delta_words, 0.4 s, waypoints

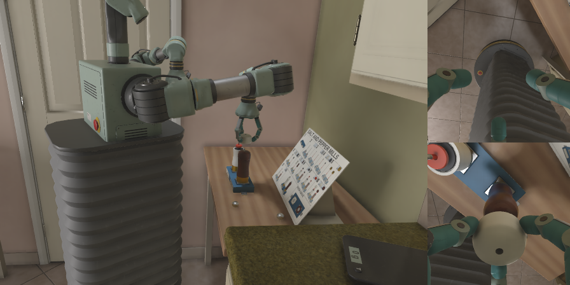R 145 380 1179, -1 100 -1, 33 -1 -94, 48, tips 0 -31 146, 28 16 146, -28 16 146. L -153 279 1319, 0 100 0, 100 0 0, 65, tips 0 40 146, 35 -20 146, -35 -20 146. Base. Camera 605, 1 33 95, 100 -4 0

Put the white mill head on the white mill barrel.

R left 29 down 6 away 87 ccw 1 tipright 1 close 14t500512496i484491494m516491494 L right 0 open 1t500500500i500500500m499500500 B500500500
